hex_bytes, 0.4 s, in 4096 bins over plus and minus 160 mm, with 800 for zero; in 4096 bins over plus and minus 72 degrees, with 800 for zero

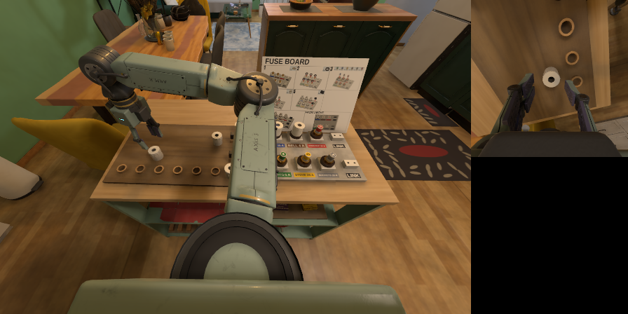R -306 418 393, 0 100 0, -33 0 -94, 56. Base. Head 1 53. Camera 537, 0 80 60, 100 0 0

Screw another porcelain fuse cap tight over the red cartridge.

7AA836917800800800888800800800800800
